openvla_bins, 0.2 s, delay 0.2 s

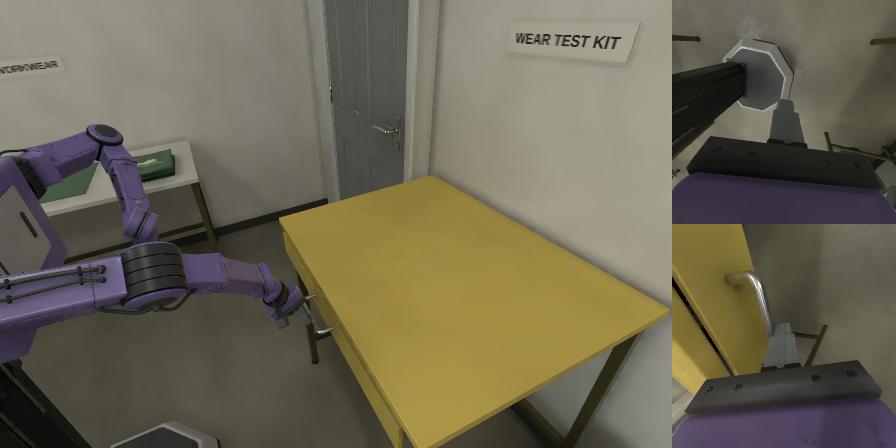R -85 266 985, 50 60 62, -76 65 -2, 0. L -520 185 1012, -5 87 48, 91 -15 38, 0. Base. Camera 1502, -8 -84 -53

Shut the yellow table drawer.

131 127 129 128 128 128 0 128 128 128 128 128 128 0 128 128 128
